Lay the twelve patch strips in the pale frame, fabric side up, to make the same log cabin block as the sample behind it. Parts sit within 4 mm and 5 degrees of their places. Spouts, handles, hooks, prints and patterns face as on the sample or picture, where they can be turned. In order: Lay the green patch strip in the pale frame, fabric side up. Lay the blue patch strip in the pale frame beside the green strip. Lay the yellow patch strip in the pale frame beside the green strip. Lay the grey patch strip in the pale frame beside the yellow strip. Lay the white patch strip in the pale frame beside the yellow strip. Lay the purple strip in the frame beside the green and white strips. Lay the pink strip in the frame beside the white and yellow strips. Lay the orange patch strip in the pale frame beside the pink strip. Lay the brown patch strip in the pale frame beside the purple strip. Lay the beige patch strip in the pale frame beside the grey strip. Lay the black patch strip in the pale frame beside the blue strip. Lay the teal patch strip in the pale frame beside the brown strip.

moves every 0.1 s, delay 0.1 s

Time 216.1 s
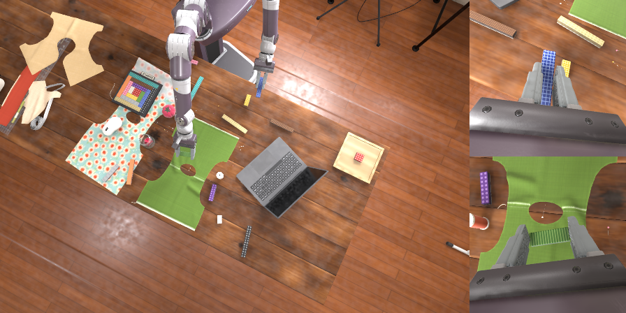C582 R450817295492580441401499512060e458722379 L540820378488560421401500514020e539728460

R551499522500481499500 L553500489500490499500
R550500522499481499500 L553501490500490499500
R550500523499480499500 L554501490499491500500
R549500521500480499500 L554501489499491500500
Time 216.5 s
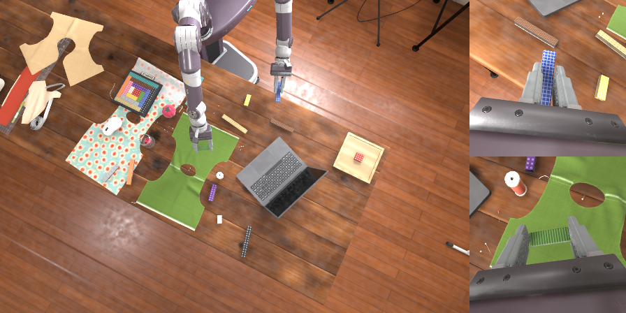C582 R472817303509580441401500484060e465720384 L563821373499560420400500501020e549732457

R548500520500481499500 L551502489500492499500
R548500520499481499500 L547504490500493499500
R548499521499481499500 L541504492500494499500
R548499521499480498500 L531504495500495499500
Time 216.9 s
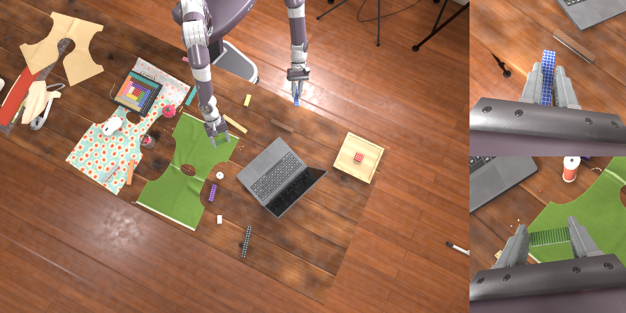C582 R493817310525580445409499458060e471719387 L584822368508560421400500490020e557738455

R547500521499480498500 L520503497499497500500
R547500520498481498500 L510502499499498500500
R547500520498481498500
R546500520498481497500
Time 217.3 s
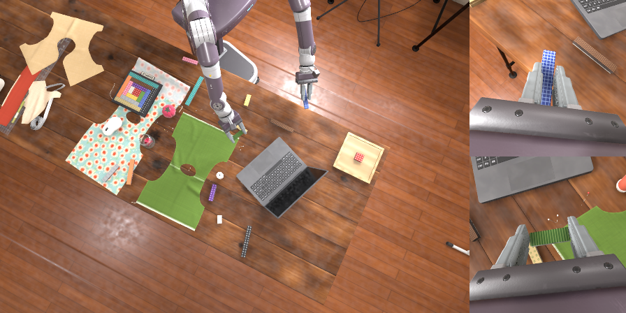C582 R511818317539578452422500437060e476719388 L592824366511560421401500486020e560740454

R546501520498481497500
R546501520499481497500
R548501521499481497500
R548502521498481497500
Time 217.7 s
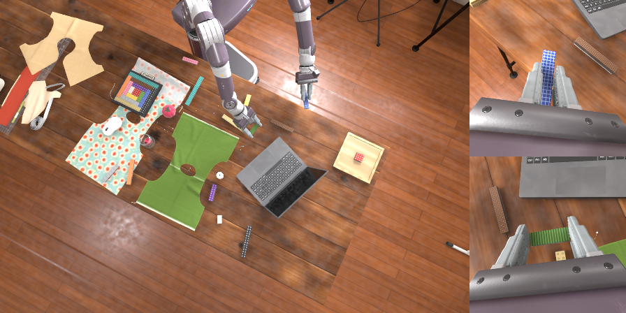C582 R533818326555576465446500416060e485722387 L592824366511560421401500486020e560740454

R548503521498481496500
R547503520499481496500
R547504521499481496500
R548506521499481496500
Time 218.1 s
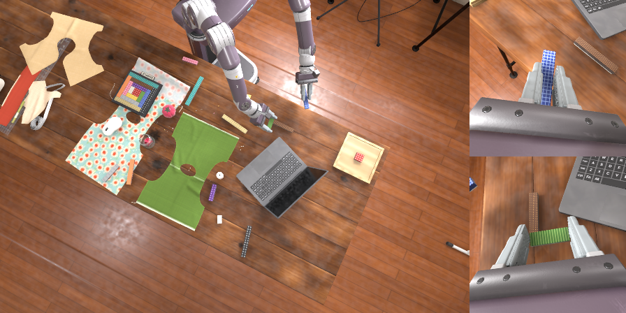C582 R554820334566573480471500404060e494729386 L592824366511560421401500486020e560740454

R547507521499482495500
R545510520500483495500
R539510517500486496500
R528509513500490497500
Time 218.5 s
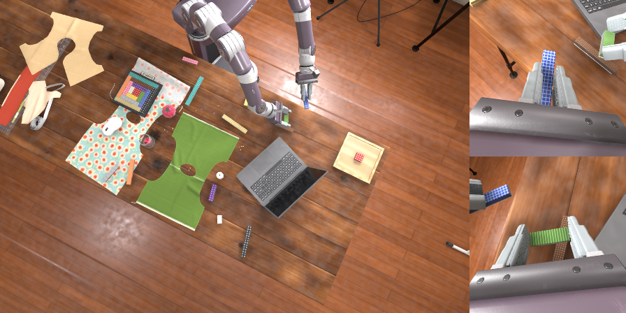C582 R572824341572569496494500400060e501737385 L592824366511560421401500486020e560740454

R519508510500493498500
R509504505
R503501503499499499500
R500499502
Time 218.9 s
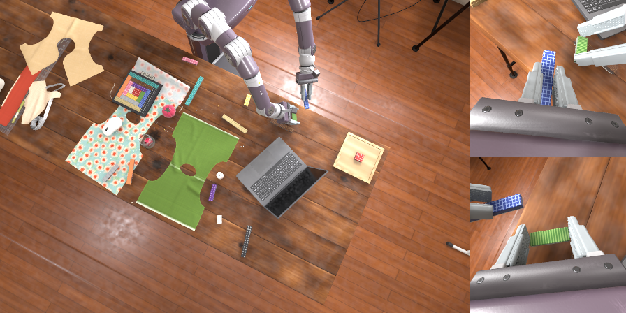C582 R581828345574567504505500400060e506744384 L592824366511560421401500486020e560740454

hold
hold
hold
R499499500
hold
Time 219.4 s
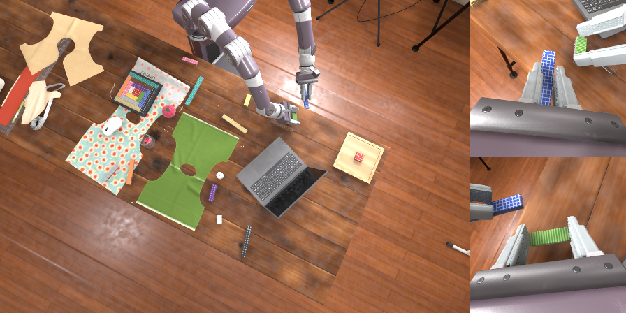C582 R581828345574567504505500400060e506744384 L592824366511560421401500486020e560740454

hold
hold
B501501499
B504504497
B508509495
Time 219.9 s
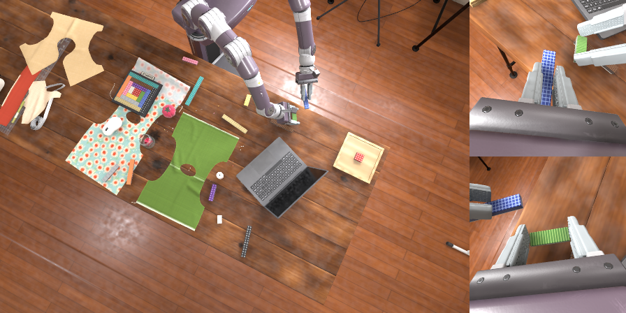C582 R581827344574567504505500400060e506744384 L592824366511560421401500486020e561740454

B513514492
B518519489
B522524487
B526528484
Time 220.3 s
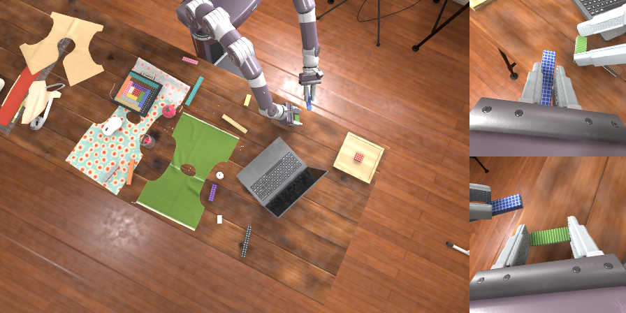C582 R586828343574567502502500400060e514744384 L598824364509560421401500489020e570740453

R500499501 B530532481
B534536479
B537539477
B540542476
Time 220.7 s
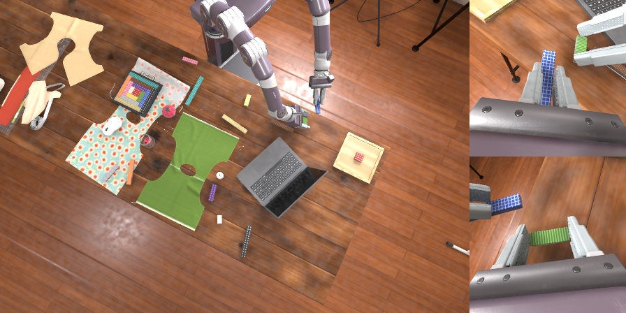C582 R597828338574567497496500400060e528744384 L610824359504560420400500495020e589740448

B542544475
B545547473
B546548471
B548550470
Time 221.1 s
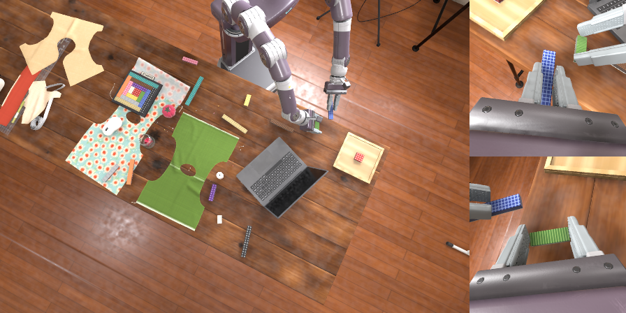C582 R612828331574567491489500401060e547744382 L627824350498560420400500503020e613740442

B550552470
B551553469
B551553469
B550552469
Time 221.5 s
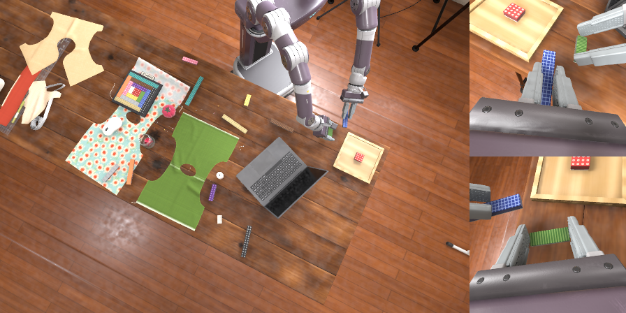C582 R628828321573567485479500402060e569744378 L645824339490560421401500512020e639740431

B550552469
B549551470
B547549471
B545547473
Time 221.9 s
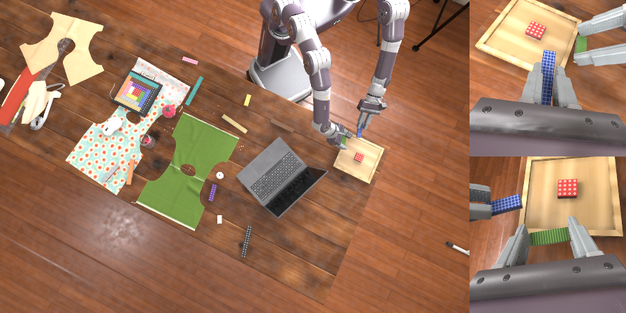C582 R643828310571567478470500404060e589744372 L661824327483560422402500521020e664740419

B543545474
B540542475
B537539477
B535537479
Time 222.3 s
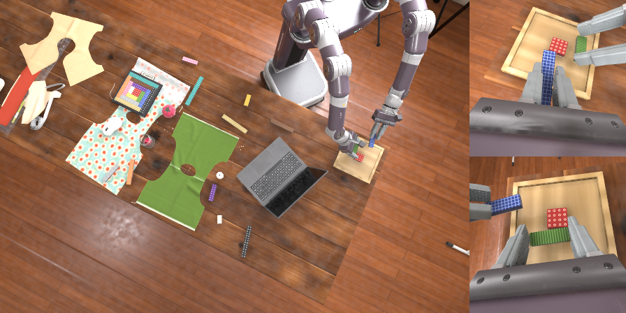C582 R654828301569567473464500407060e602744368 L673824316478560423404500528020e680740410

B530532481
B526528483
B523524486
B519520489
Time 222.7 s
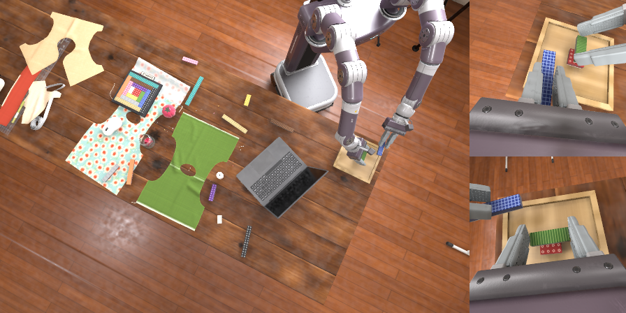C582 R663828292567567469458500409060e616744361 L683824306473560425406500534020e697740398

B514515492
B509511494
B505505497
hold
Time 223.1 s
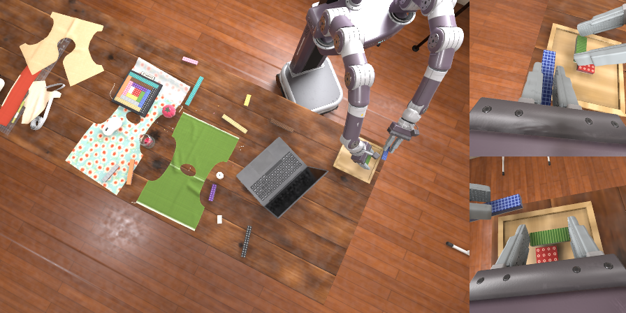C582 R667828288566567467456500410060e621744359 L687824301471560425407500536020e702740394

hold
hold
hold
hold
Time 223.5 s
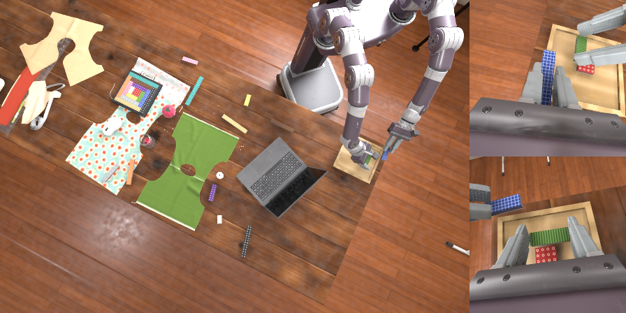C582 R666828288567567467456500410060e620744359 L687824301471560425407500536020e702740394

hold
hold
hold
R503507501
R506514500
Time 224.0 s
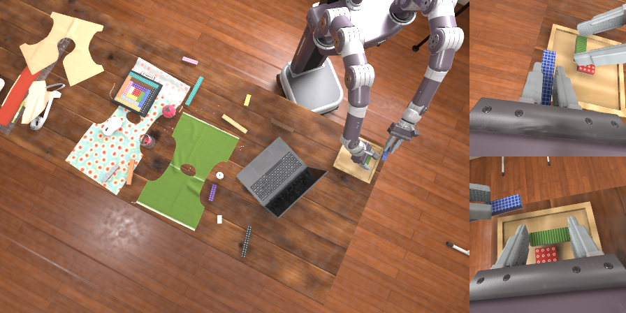C582 R666828288567567467456500410060e621745359 L687824301471560425407500536020e702740394

R505516500500501500500
R501515501
R497509503
R495502504
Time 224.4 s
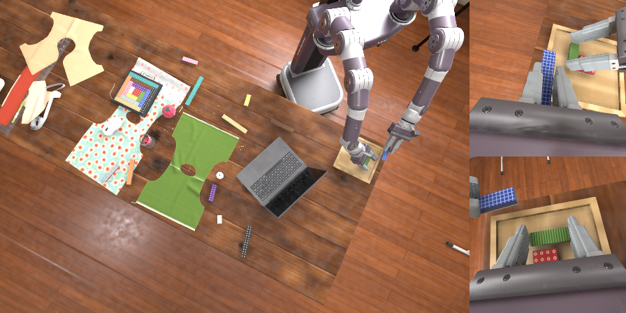C582 R668835288566567467455500411060e621750358 L687824301471560425407500536020e702740394

hold
R499499502500500500510
R500500501500500500508
hold
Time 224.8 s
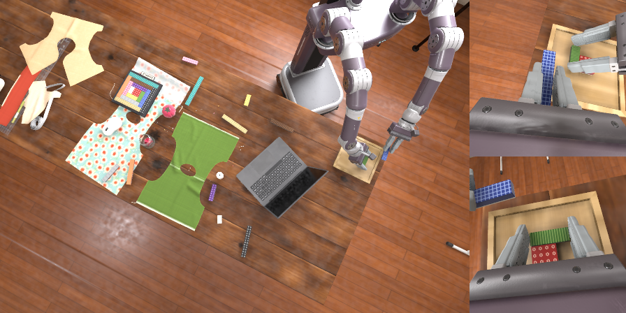C582 R667836288566567467455500411070e621750358 L687824301471560425407500536020e702740394

hold
hold
hold
R497486504 L493501494500501500500
R491474507499501500494 L485504486500503500500
